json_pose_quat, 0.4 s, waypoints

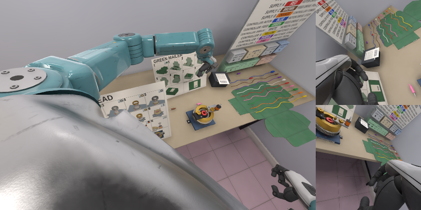R 340 -329 162, 0 0 -100, 98 20 0, 16, tips 16 25 107, 17 69 107, 6 43 74. L 604 133 255, -6 2 -100, -97 25 7, 19, tips 16 -23 106, 17 -70 108, 6 -44 75. Base. Head 39 58. Camera 86 43 672, 41 33 -85, 63 -78 0
{"right": {"position": [0.340, -0.329, 0.162], "rotation": [0.001, 0.632, 0.775, -0.001], "gripper": 0.016, "thumb": [0.016, 0.025, 0.107], "index": [0.017, 0.069, 0.107], "middle": [0.006, 0.043, 0.074]}, "left": {"position": [0.604, 0.133, 0.255], "rotation": [0.018, 0.612, -0.790, -0.029], "gripper": 0.019, "thumb": [0.016, -0.023, 0.106], "index": [0.017, -0.070, 0.108], "middle": [0.006, -0.044, 0.075]}, "base": [0.000, 0.000, 0.000], "head": [0.681, 1.017]}

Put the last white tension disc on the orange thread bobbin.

{"right": {"rotation": [0.001, 0.633, 0.774, -0.002], "index": [0.019, 0.068, 0.107]}, "left": {"position": [0.552, 0.223, 0.240], "rotation": [0.018, 0.398, -0.917, -0.016], "gripper": 0.018, "thumb": [0.016, -0.024, 0.107], "index": [0.017, -0.069, 0.107]}, "base": [0.000, 0.000, -0.001]}
